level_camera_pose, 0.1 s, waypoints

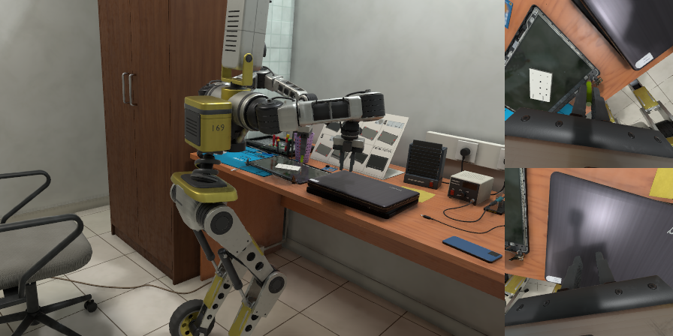R 384 463 1588, 2 100 5, 93 0 -37, 26. L 226 436 1702, -2 100 2, -26 1 -96, 10. Base. Camera 1320, 1 29 96, 100 -4 0
R596616647502600505593500463026 L557609676498600502474501404010 B500500500

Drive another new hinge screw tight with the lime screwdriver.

R596616647501600505593501463026 L555607684498600502536503407000
